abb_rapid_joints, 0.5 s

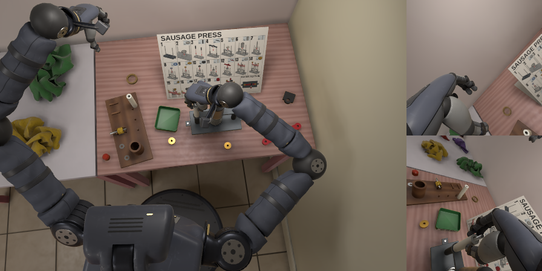R joints 94 39 -74 103 99 -69 0, 503 -52 943, -2 3 -100, 41 91 2, 12, tips 15 32 124, 24 59 126, 6 58 125, -10 43 56, -22 42 51. L joints 135 38 -103 73 99 -84 34, 599 239 1152, 0 0 -100, -100 0 0, 67, tips 15 -6 124, 24 -88 126, 7 -88 125, -10 -41 66, -21 -39 60. Torso joints 517. Base. Camera 150 -136 1869, 26 4 -96, 15 -99 0
T_ROB_R: MoveAbsJ [93.8,39.4,-74.0,103.3,98.9,-69.1,0.4], vmax, fine, tool0;
T_ROB_R: g_MoveTo 11.8;
T_ROB_R: Set_thumb [15.3,31.6,124.3];
T_ROB_R: Set_index [23.7,58.6,125.8];
T_ROB_R: Set_middle [5.6,58.1,125.5];
T_ROB_R: Set_ring [-10.1,43.4,55.7];
T_ROB_R: Set_little [-21.8,41.8,50.6];
T_ROB_L: MoveAbsJ [135.4,37.8,-103.1,73.2,98.7,-84.3,34.3], vmax, fine, tool0;
T_ROB_L: g_MoveTo 67.1;
T_ROB_L: Set_thumb [15.2,-5.5,124.3];
T_ROB_L: Set_index [23.9,-87.6,125.5];
T_ROB_L: Set_middle [6.6,-87.6,125.5];
T_ROB_L: Set_ring [-10.2,-40.5,65.9];
T_ROB_L: Set_little [-21.1,-38.9,59.7];
Set_torso [517.3];
Set_base [0.0,0.0,0.0];

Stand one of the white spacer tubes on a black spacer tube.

T_ROB_R: g_MoveTo 33.6;
T_ROB_R: Set_thumb [15.0,18.9,124.4];
T_ROB_R: Set_index [23.9,73.1,125.9];
T_ROB_R: Set_middle [5.6,72.7,125.6];
T_ROB_R: Set_ring [-10.1,40.9,58.7];
T_ROB_R: Set_little [-21.3,39.9,52.6];
T_ROB_L: Set_thumb [15.7,-5.9,124.3];
T_ROB_L: Set_index [23.9,-87.2,125.5];
T_ROB_L: Set_ring [-10.2,-40.6,66.0];
T_ROB_L: Set_little [-20.8,-38.8,59.6];
